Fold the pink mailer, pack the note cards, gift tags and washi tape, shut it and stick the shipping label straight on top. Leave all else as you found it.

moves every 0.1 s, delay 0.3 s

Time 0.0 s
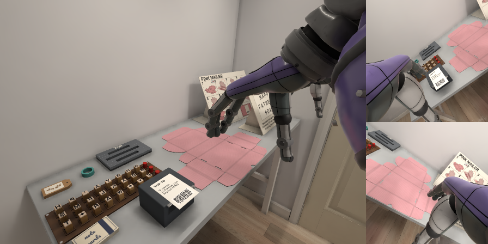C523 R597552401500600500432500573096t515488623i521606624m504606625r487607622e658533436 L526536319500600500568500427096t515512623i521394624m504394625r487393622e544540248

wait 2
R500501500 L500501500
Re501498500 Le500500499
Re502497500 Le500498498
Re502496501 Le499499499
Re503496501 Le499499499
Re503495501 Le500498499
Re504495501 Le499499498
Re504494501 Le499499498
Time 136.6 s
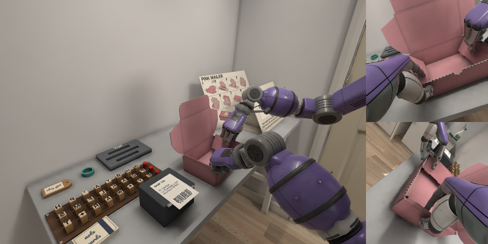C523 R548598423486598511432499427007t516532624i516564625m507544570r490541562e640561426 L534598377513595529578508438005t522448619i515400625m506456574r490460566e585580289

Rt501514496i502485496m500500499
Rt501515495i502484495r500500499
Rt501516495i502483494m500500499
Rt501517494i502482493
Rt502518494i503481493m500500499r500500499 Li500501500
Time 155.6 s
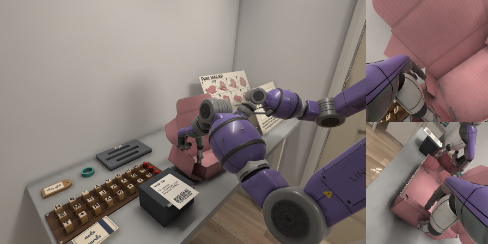C523 R548598424489599513420499441015t515526624i515568625m506544574r490541566e642563425 L506591393496600497561501421055t514501625i515406625m506456574r490460566e550570311

L502507500t501495500
Rt500501500 Lt502491501i501510501r500499500
Lt502474499i502527499m500500497r500499498
Lt503461494i504540493r500500497
Lt502470496i503529496m500500497r500500497
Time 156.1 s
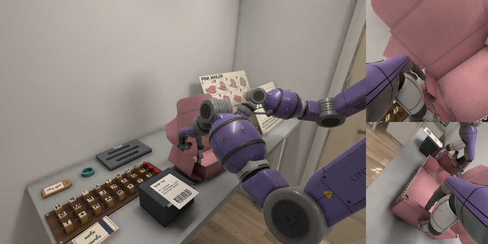C523 R548598424489599513420499441015t515526624i515568625m506544574r490541566e642563425 L506592394495600498561501421049t514497624i514410625m506456574r490460566e550570311

Lt500510500i499486501m500500502r500500502
Ri501498499 Lt499529503i497469505m500500502
Li498473503m500500502
Rt501502499 Lm500500502
Lt499507500i500496500
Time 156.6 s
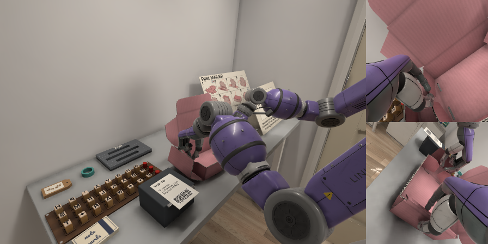C523 R548598424489599513420499441015t515525625i515568625m506544574r490541566e642563425 L506593394496600497561500421016t516474623i516431624m506456572r490460564e551570311

Ri500497500 Li500497500m500500501
Lt498504500
Rt500502500 Lt498499500
L502494501t498492500i499506500
L504488503t499489500i500510500
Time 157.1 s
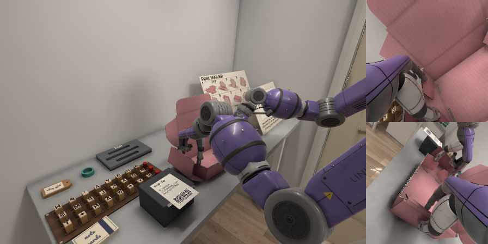C523 R548598424489599513420498441015t515526624i515568625m506544574r490541566e642563425 L506593394496600497561501421046t516495625i516412626m506457574r490460566e551570311

L504489503500506500500t500489500
L503496500499514499500t500490500i500510500
L502499498498518499500t500491500i500511500
L502500498498518499500t500492500i500506500
Rt500502500i500497499 L502500499499518499500t500497500i500506500
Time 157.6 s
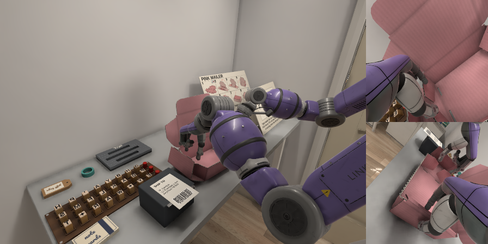C523 R548598424489599513420498441015t515526624i515568625m506544574r490541566e642563425 L508589394496600497550499413026t515481625i515424626m506457574r490460566e548569311

L502500499499518499500t500498499i500506499
L502500498499518499500t501483495i502521494m500500498r500500498
Ri500497500 L502500498498518499500t500499500i500501500m499500500r500501500
L503500499498518498500m500500501
L503500499499518498500m500500501r500500501
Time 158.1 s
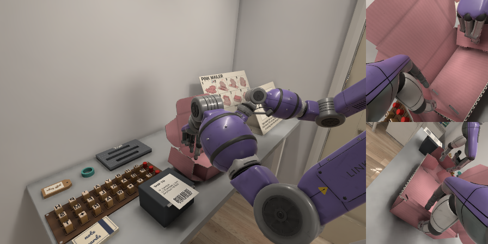C523 R548598424489599513420499441015t515526624i515568625m506544574r490541566e642563425 L509589393495600496521497402011t515473624i516437625m506457574r490460566e543565308

L502500498499518499500
L501500497498518500500t500501500
L501500497498518502500
L502501497498518503500
L502501496497518503500
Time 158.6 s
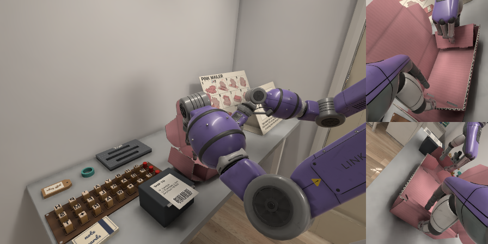C523 R548598424489599513420499441015t515526625i515568626m506544574r490541566e642563425 L510589392494600494483493402015t515475624i515433626m506456574r490460566e538560309

L501500496497517502500
L501500496498517502500
L501500496498518503500
L501500496497517503500
L501501496497517503500
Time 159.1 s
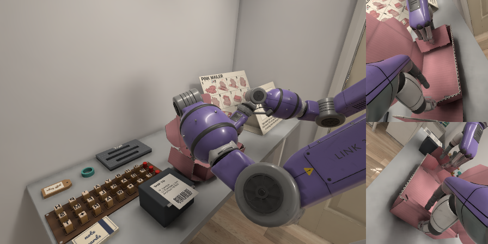C523 R548598424489599513420499441015t515526625i515568626m506544574r490541566e642563425 L511589390487599493455488412015t515475624i515433626m506456574r490460566e534557310

L502501496498518503500
Ri500497499 L501500496498517503500
L501500497498512502500
L500500499499504500500
L500500500
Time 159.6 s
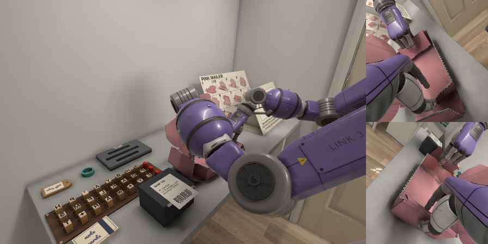C523 R548598424489599513420499441015t515526625i515568625m506544574r490541566e642563425 L511590388478597495428480434015t515475624i515433626m506456574r490460566e531553312

Rt501502499
hold
hold
L500507499500499500500
L499515498
L499518498500499500500
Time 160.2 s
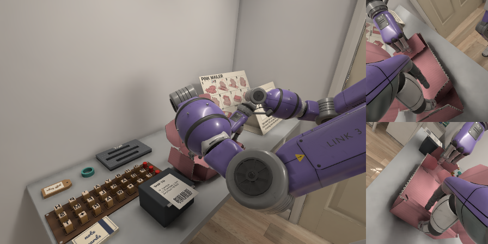C523 R548598424489599513420499441015t515526624i515568625m506544574r490541566e642563425 L511590387478597495427480435015t515475624i515433626m506456574r490460566e531553313

L500517499
Rt501502500 L500510500
L500503501
hold
Rt500503500
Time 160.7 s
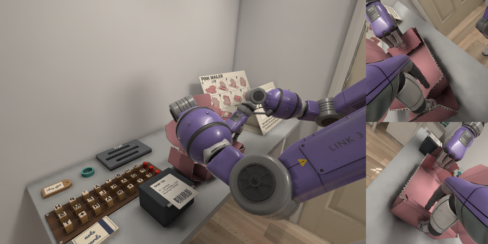C523 R548598424489599513420499441015t515525624i515568625m506544574r490541566e642563425 L511597387478597494428480434015t515475624i515433626m506456574r490460566e533555312

Lt500497500i500504500
Lt500495500i500506500
Ri501498500 L501500501t500495500i500506500
L502500502t500496500i500507500
Lt500496500i501507500
L501500502t500496500i501507500
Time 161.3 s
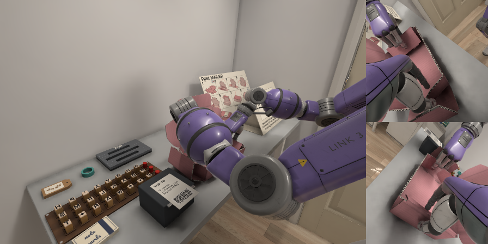C523 R548598424489599513420499441015t515526625i515568625m506544574r490541566e642563425 L511597387478597494428480434010t515471624i515437626m506457574r490460566e533555312

Ri500497500 L501500502t500496500i501507499
L502500502t500495500i501506499
L502500502t500495500
Lt500497500i500502500
L501500501t501486495i502514494m500500499r500500499
